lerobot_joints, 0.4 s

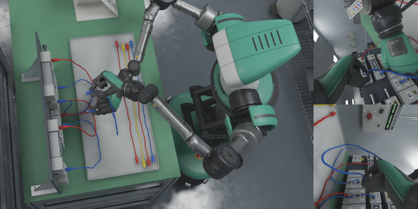R joints 122 34 -109 102 17 -22 36, 659 43 132, 86 11 -50, 8 94 34, 0, tips 14 35 125, 16 56 127, 7 45 63, -10 43 56, -22 42 51. L joints 142 33 -105 91 88 -37 -33, 662 19 272, 84 11 -53, -13 99 0, 0, tips 14 -36 124, 16 -57 126, 7 -45 63, -10 -43 56, -22 -42 51. Torso joints 158. Base. Camera 720 570 1592, -19 -33 -93, -97 20 13
{"right_j1.pos": 122.5, "right_j2.pos": 33.9, "right_j3.pos": -108.5, "right_j4.pos": 102.2, "right_j5.pos": 17.4, "right_j6.pos": -22.5, "right_j7.pos": 36.4, "right_grip.pos": 0, "right_thumb_x.pos": 13.9, "right_thumb_y.pos": 35.3, "right_thumb_z.pos": 124.5, "right_index_x.pos": 15.9, "right_index_y.pos": 56.2, "right_index_z.pos": 126.5, "right_middle_x.pos": 6.6, "right_middle_y.pos": 45.2, "right_middle_z.pos": 63.0, "right_ring_x.pos": -10.2, "right_ring_y.pos": 43.2, "right_ring_z.pos": 56.2, "right_little_x.pos": -22.4, "right_little_y.pos": 42.1, "right_little_z.pos": 51.1, "left_j1.pos": 141.5, "left_j2.pos": 33.0, "left_j3.pos": -105.3, "left_j4.pos": 91.3, "left_j5.pos": 88.1, "left_j6.pos": -37.1, "left_j7.pos": -32.9, "left_grip.pos": 0, "left_thumb_x.pos": 14.1, "left_thumb_y.pos": -35.7, "left_thumb_z.pos": 124.5, "left_index_x.pos": 15.8, "left_index_y.pos": -56.9, "left_index_z.pos": 125.9, "left_middle_x.pos": 6.9, "left_middle_y.pos": -44.7, "left_middle_z.pos": 62.8, "left_ring_x.pos": -9.8, "left_ring_y.pos": -43.1, "left_ring_z.pos": 55.9, "left_little_x.pos": -21.6, "left_little_y.pos": -41.9, "left_little_z.pos": 50.8, "t1.pos": 157.9, "forward.pos": 0.0, "left.pos": 0.0, "turn_left.pos": 0.0}

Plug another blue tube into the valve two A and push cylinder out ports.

{"right_j1.pos": 118.5, "right_j2.pos": 29.7, "right_j3.pos": -109.8, "right_j4.pos": 81.4, "right_j5.pos": 16.5, "right_j6.pos": -1.5, "right_j7.pos": 34.1, "right_grip.pos": 0, "right_thumb_x.pos": 16.2, "right_thumb_y.pos": 50.5, "right_thumb_z.pos": 119.5, "right_index_x.pos": 18.5, "right_index_y.pos": 40.4, "right_index_z.pos": 120.9, "right_middle_x.pos": 6.5, "right_middle_y.pos": 44.8, "right_middle_z.pos": 63.5, "right_ring_x.pos": -10.2, "right_ring_y.pos": 43.3, "right_ring_z.pos": 56.1, "right_little_x.pos": -22.1, "right_little_y.pos": 42.2, "right_little_z.pos": 51.0, "left_j1.pos": 129.6, "left_j2.pos": 23.4, "left_j3.pos": -95.4, "left_j4.pos": 65.8, "left_j5.pos": 108.3, "left_j6.pos": -39.3, "left_j7.pos": -68.1, "left_grip.pos": 0, "left_thumb_x.pos": 16.1, "left_thumb_y.pos": -49.1, "left_thumb_z.pos": 120.2, "left_index_x.pos": 17.9, "left_index_y.pos": -43.8, "left_index_z.pos": 121.4, "left_middle_x.pos": 6.9, "left_middle_y.pos": -44.6, "left_middle_z.pos": 63.0, "left_ring_x.pos": -10.3, "left_ring_y.pos": -42.8, "left_ring_z.pos": 56.1, "left_little_x.pos": -21.2, "left_little_y.pos": -42.0, "left_little_z.pos": 50.8, "t1.pos": 157.9, "forward.pos": 0.1, "left.pos": 0.0, "turn_left.pos": 0.0}
